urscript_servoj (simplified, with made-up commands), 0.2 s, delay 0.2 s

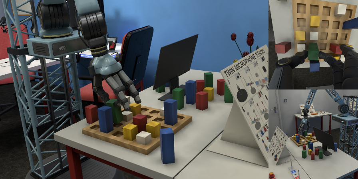R joints 23 34 4 122 15 21 -38, 598 -155 918, 10 11 -99, 99 7 11, 29, tips 0 -27 175, 30 95 176, 0 25 177, -30 94 177. Torso joints 568. Camera 1394 -862 1302, -66 68 -31, 73 67 -7
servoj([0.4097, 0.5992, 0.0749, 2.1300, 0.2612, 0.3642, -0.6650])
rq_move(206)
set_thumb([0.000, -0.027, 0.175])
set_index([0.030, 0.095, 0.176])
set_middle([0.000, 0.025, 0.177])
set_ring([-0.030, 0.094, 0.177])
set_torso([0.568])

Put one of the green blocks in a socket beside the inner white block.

servoj([0.4219, 0.6109, 0.0875, 2.1354, 0.2662, 0.3275, -0.6770])
rq_move(231)
set_thumb([0.000, -0.006, 0.167])
set_middle([0.000, -0.008, 0.163])
